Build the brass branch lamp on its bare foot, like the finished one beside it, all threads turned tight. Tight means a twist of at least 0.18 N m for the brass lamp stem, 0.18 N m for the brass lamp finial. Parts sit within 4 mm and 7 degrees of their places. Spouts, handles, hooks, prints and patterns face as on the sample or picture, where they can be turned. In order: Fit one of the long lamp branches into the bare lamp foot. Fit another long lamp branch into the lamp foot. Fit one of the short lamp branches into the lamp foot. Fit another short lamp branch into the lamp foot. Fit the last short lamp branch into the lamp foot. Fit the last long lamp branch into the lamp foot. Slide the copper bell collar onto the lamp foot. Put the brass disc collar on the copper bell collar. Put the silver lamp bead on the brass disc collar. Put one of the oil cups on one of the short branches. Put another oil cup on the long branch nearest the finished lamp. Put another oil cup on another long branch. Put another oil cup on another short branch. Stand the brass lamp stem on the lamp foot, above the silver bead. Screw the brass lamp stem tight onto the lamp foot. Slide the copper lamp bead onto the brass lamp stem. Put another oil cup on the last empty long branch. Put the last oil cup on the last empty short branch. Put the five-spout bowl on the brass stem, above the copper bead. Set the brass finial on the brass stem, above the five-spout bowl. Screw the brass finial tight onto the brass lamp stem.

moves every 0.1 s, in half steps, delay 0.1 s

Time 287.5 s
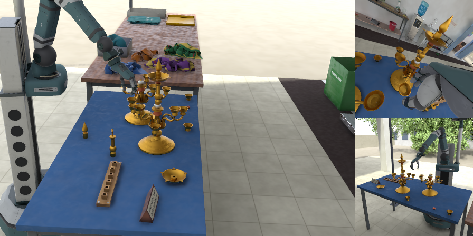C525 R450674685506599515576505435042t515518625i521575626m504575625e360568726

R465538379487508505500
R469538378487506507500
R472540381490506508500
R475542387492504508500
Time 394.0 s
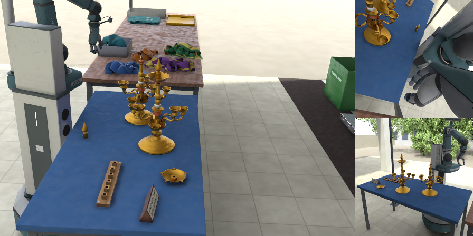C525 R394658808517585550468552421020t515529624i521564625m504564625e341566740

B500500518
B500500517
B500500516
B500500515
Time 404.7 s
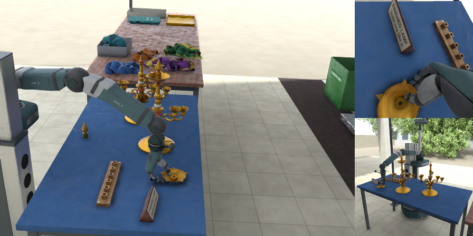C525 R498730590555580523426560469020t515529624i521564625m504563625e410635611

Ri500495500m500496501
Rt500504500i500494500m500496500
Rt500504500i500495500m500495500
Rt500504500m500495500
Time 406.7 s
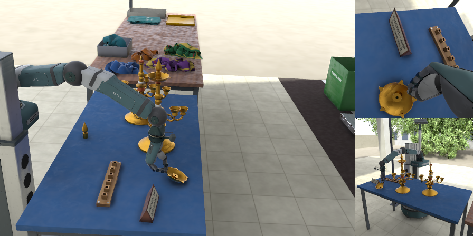C525 R498720590555580523426560469000t516545622i521552624m504551624e409628611

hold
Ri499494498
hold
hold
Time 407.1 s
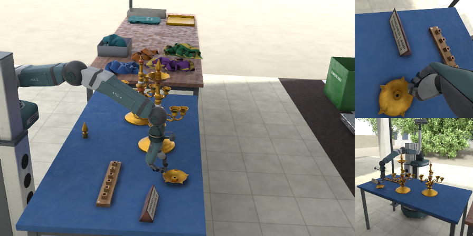C525 R498720590555580523426560469000t515545622i521553624m504550624e409628611

R498506498500504500500
R495510497500510500500t501501499i500498499m500502500
R493512495500514500500t500490501i500506500m500508500
R491514496500514500500t500484502i500511501m500510501
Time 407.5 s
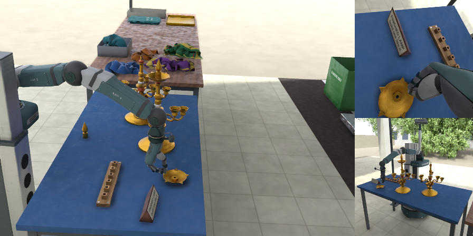C525 R498721590556580521425560472000t515545622i521553625m504551624e409628611

R493516497500512500500m500512501
R495518497500508500500
R498518498
R498516500m500501500
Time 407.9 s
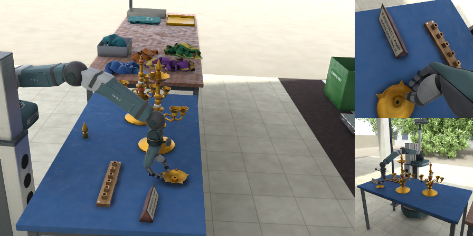C525 R496725589558580516423560479019t515530624i521564626m504564625e409630611

R500514502
R504514501
R509512502
R511510502
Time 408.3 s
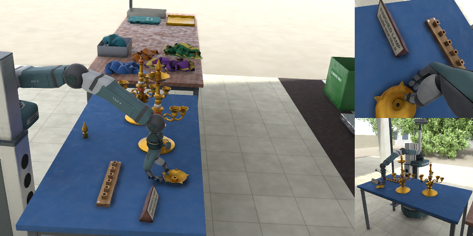C525 R497729589558580516423560479021t515529624i521564626m504564625e410633611

R509506502
R507506503
R505502503
R502502502
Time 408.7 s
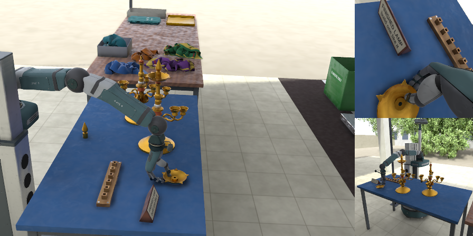C525 R499730590558580516423560479020t515529624i521564626m504564625e411636611

hold
Rt500505500i500494500m500496501
hold
Rt500505500i500494500m500496500
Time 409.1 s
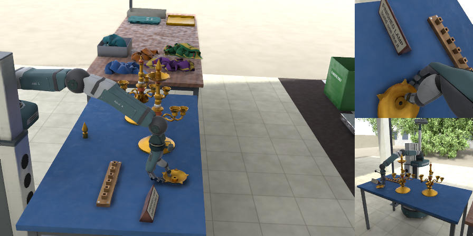C525 R499730590558580516423560479016t515531624i521562626m504562625e411636611

Rt500505500i500494500m500494500
Rt500504500i500497500m500494500
Rt500504500i500499499m500494500
Rt500505500m500494499
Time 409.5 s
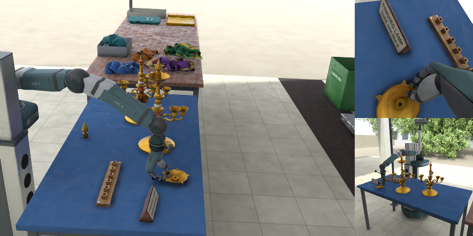C525 R499730590558580516423560479005t515536624i521556626m504556626e411636611

Rm500500499
Rt500505500
Rt500504498i500498499m500497498
Rt501507497i499494498m500493498
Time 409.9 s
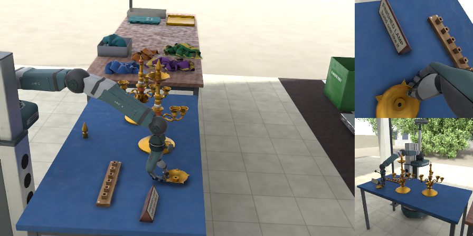C525 R499730590558580516423560479001t515540625i521557625m504556626e411636611

Rt501511495i499492497m500491497
Rt501512495
hold
R500496500t501510497i500496499m501495498
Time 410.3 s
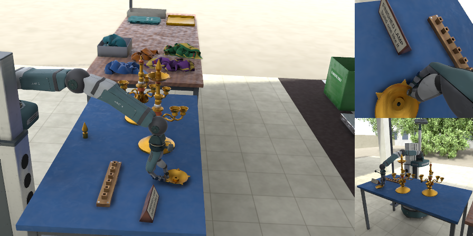C525 R499730590558580516423560479000t515541624i520554624m504552625e411636611

R500494500t501508497m501496498
R500492500
R500490500
R500488500
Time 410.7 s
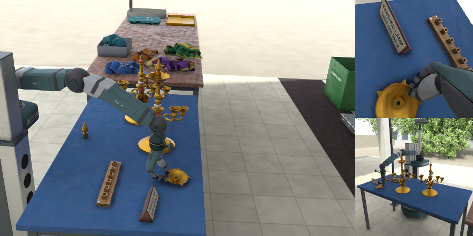C525 R499729590558580516423560479000t515541624i521554624m505552625e410635611

R500486500
R500486500
R498486500
R498486500t500511496i500495498
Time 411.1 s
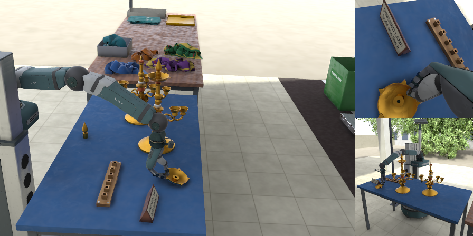C525 R499726590558580516423560479000t516540624i521554624m505552625e410634611

R500486500t500513495m500496498
R500488500t500514495i500493497m500495498
R500488500
R500490500
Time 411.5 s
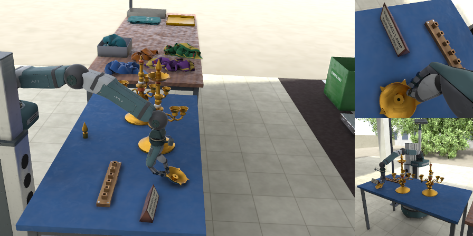C525 R499724590558580516423560479000t516540624i521554624m504552625e410632611

R500492500
hold
hold
hold
R498494500500500498500
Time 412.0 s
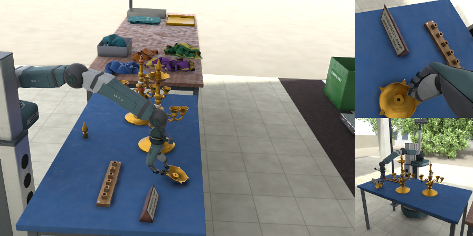C525 R499722590558580516423560479000t516540624i521554624m504552625e410631611

R496486501
R492476502
R489466505500498498500
R483452508
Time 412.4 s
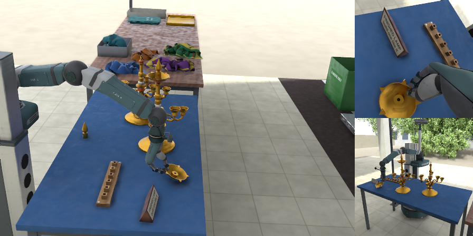C525 R498720590558580516423560479000t515540624i521554624m504552625e409627612

R480440511500498500500
R476432511500496498500
R472426514500496498500
R469420517500496498500
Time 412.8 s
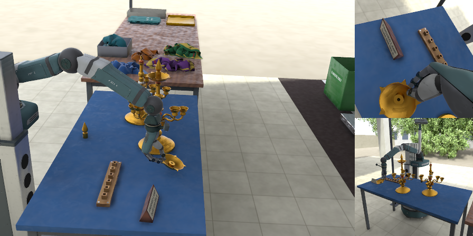C525 R494708592559579517424561477000t515540624i521554624m504552625e404614613

R469418519500496498500
R467420519500496498500
R466422522500496498500
R466422524500496498500
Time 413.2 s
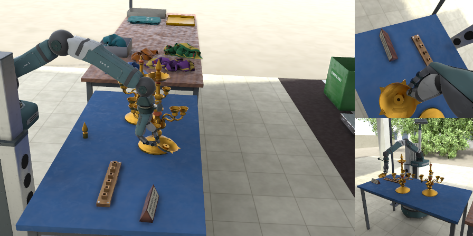C525 R487690596560578518426562475000t515540624i521554624m504552625e395598616

R467424528500494498500
R466426530500494498500
R464426533500494498500
R463428535499494496500
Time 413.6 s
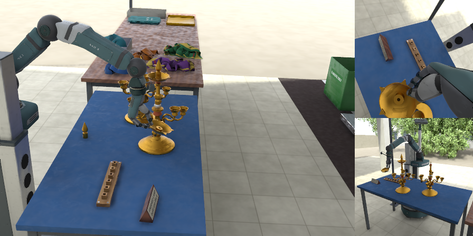C525 R479673602560577520428564472000t515540624i521554624m504552625e385586620

R461432537499494496500
R462432539500494498500
R460434544500492498500
R461438547499492496500
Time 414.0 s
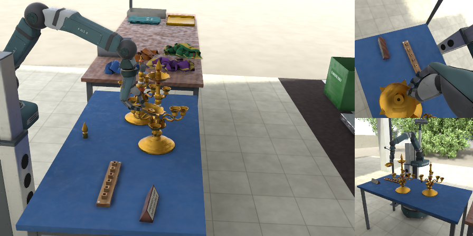C525 R471658611561576523431565468000t515540624i521554624m504552625e372577625

R460440550499492496500
R460444552501492496500
R461446556501492496500
R462450562501492496500
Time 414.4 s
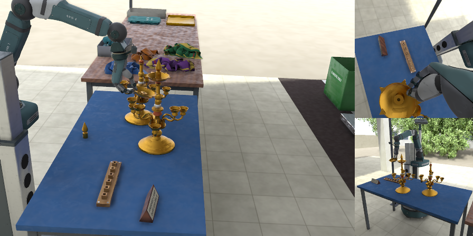C525 R462645621562574526436567464000t515540624i521554624m504552625e359570629

R463454564501492496500
R464458567501492496500
R464460569501490496500
R465464573503490493500
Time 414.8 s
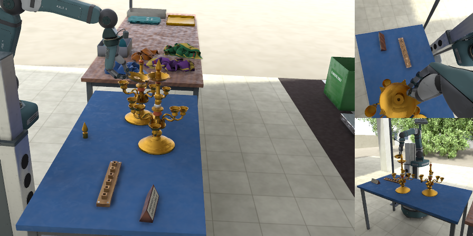C525 R454635635563571530440570461000t515540624i521554624m504552625e348567632

R468470577503490493500
R471474580503490495500
R471476582503490495500
R473480584503488495500
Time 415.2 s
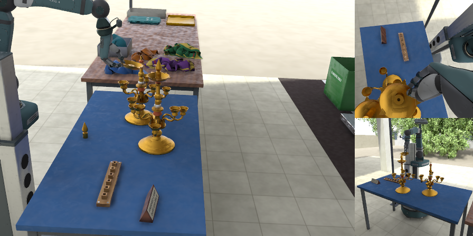C525 R447628652564568536446573457000t515540624i521554624m504552625e340565633

R476484585503488495500
R482488586505490495500
R485490587505490495500
R487494589505488495500
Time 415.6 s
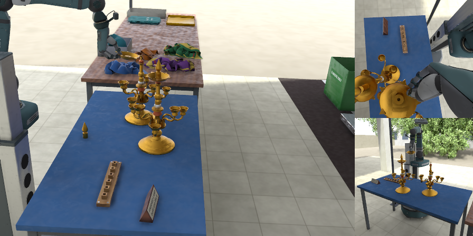C525 R442624670563565543452576455000t515540624i521554624m504552625e337565634

R489498590505488495500
R494500592505488495500
R499502590505488495500
R503506589505488495500
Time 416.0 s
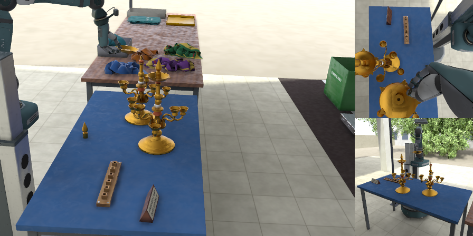C525 R440623689561561550459579454000t515540624i521554624m504552625e339565637

R510508590505490495500
R513510587505490495500
R519514586505488493500
R524516583505488493500
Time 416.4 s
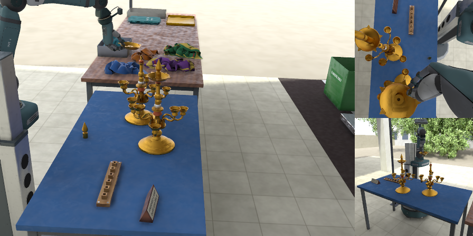C525 R442625708558558557465581454000t515540624i521554624m504552625e346567644

R530518579505490493500
R534520570505492493500
R535520558503492493500t499514495
R530520543501494496500
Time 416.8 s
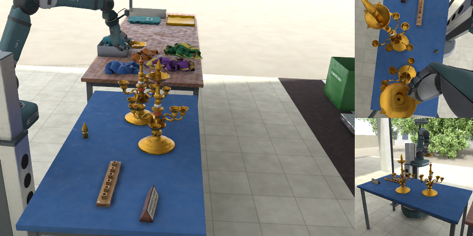C525 R449629725556554563472584453000t515540624i521554624m504552625e355571653

R523522530501496496500
R512526516
R503526505
R500522502
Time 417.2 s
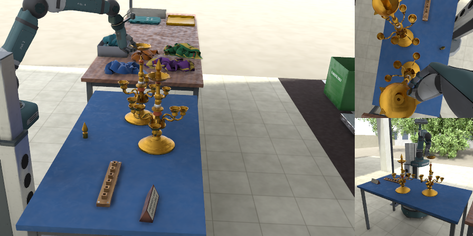C525 R454634733555552565475585453000t515541624i521554624m504552625e361575658

R500516500
hold
hold
hold
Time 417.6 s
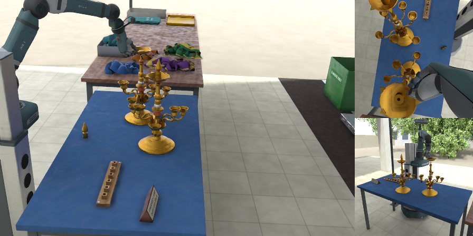C525 R454638733555552565476585453000t515540624i521554624m504552626e361575658

hold
R500502500
R500506498502502500500
R498510498
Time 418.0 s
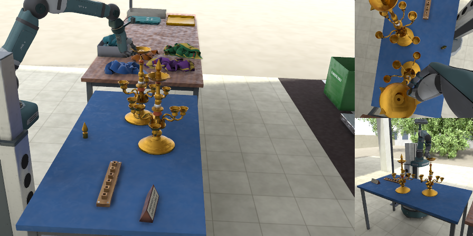C525 R454638733555552565476585453000t515540624i521554624m504552625e361575658

R497512497503502497500
R498510498503504497500
R498506498
R500508498
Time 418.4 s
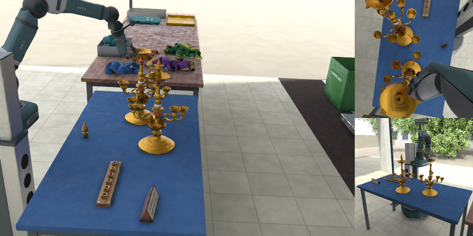C525 R454640732557550565475586455000t515540624i521554624m504552626e361575658

R502508498
R502506500
R501502504
R497500503
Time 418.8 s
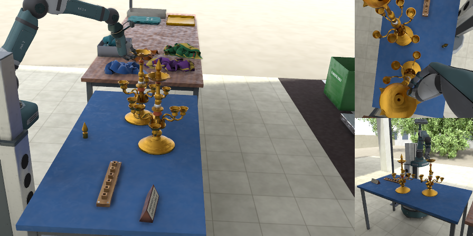C525 R454642732557550565475586455000t515541624i521554624m504552625e361575658

R496500501
R498502498
R499502496
hold
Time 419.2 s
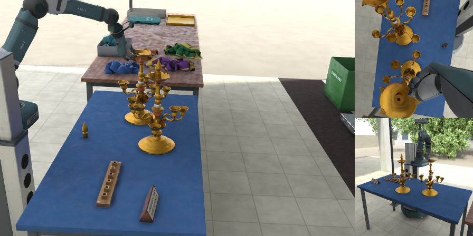C525 R453643732557550565475586456000t515541624i521554624m504552626e361575658

R500502500
R500506502
R500508500
R502508498
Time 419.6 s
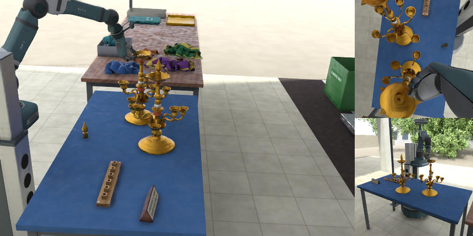C525 R454644732557550565475586456000t515541624i521554624m504552626e361575658

R502508498
R500506502
R499502504
R498500502
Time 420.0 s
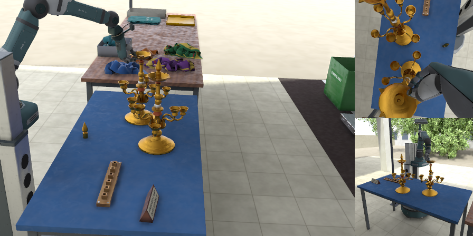C525 R454645732557550565475586456000t515541624i521554624m504552625e361575658

R498500500
R497500497
hold
R500502500
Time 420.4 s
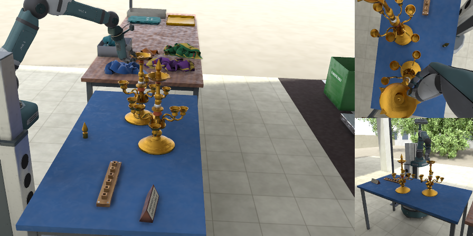C525 R453646732557550565475586456000t515541624i521554624m504553626e361575658

hold
R500506500
R500508500
R500506500
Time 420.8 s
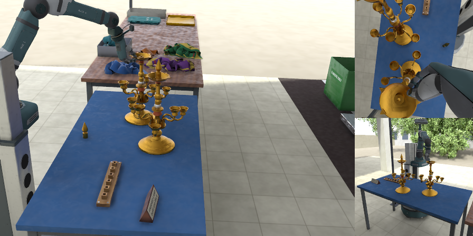C525 R454647732557550565475586456000t515541624i521554624m504553626e361576658

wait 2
R500500500500500500500
hold
Rt500507498i499497499m500497499
Rt501500500i500499500m500499500
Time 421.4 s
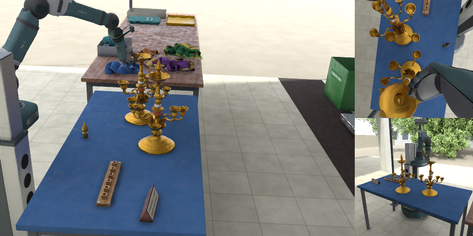C525 R454648732557550565475586456000t515541624i521554624m504552626e362576659

Rt500498500i500502500m500502500
Rt500496500i501504500m500505500
Rt500490499i500512500m500514499
Rt500488500i500512501m500512500
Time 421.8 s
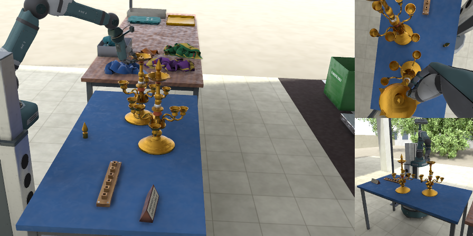C525 R454647732557550565475586456002t515538625i521556624m504554626e362576659

Rt500492500i500506501m500508500
Rt500497500i500501501
hold
hold
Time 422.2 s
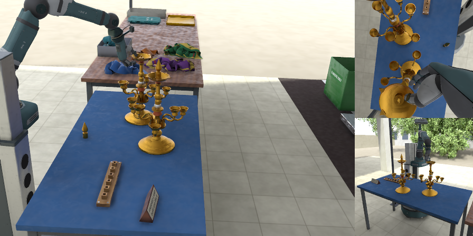C525 R454648732557550565475586456022t515528624i522565625m504566625e362576659

R495496495
R491488488
R491474486
R491464486
R489454476500502500500
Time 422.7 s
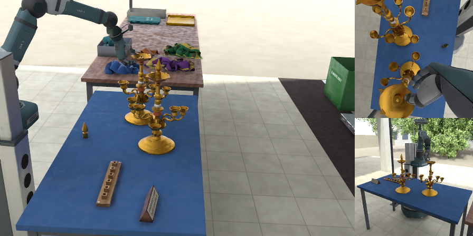C525 R452645730557550565475586456022t515528624i522565625m504566625e360574657

R487446460500506500500
R481448433500510502500
R475456407500514502500
R473464395500516502500
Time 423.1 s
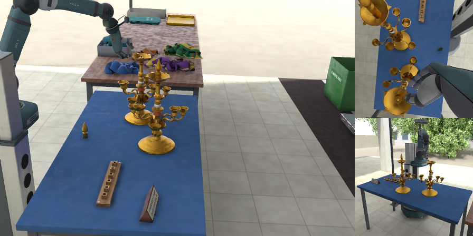C525 R449634721560550563473586457022t515528624i522565625m504566625e353570650

R470468392500518502500
R471474390500520502500
R473480387500520500500
R473486389500520500500
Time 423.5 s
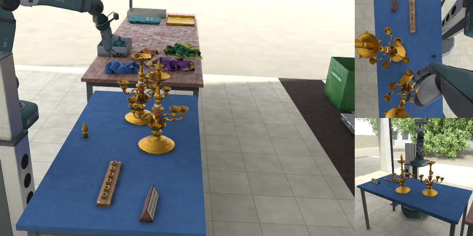C525 R442627697567550555467586462022t515528624i522565625m504566625e339565637

R475492395498518500500
R480498408498514500500
R486502425498512500500
R490504447498508500500
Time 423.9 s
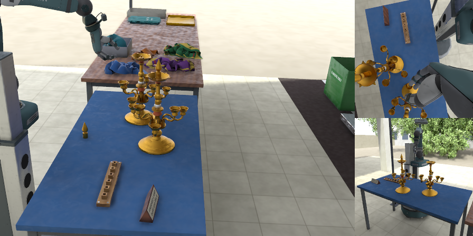C525 R437625675574549545463587466022t515528624i522565625m504566625e325564630

R495502466498504500500
hold
R503502493
hold
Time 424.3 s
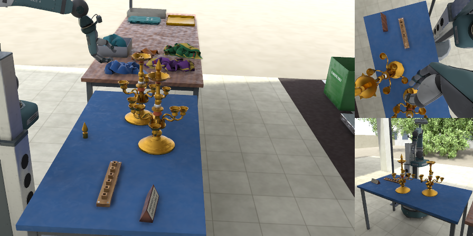C525 R435625668576550542462586467022t515528624i522565625m504566625e321565629

hold
hold
hold
B502500501
B507500502
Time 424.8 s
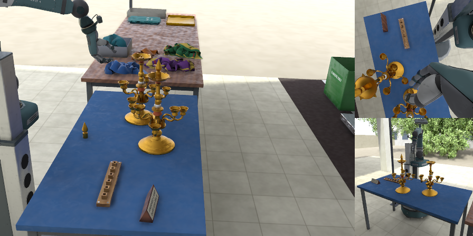C525 R435625667576550542462586466022t515528624i522565625m504566625e321565629

B515500505
B523500507
B531500510
B538500512
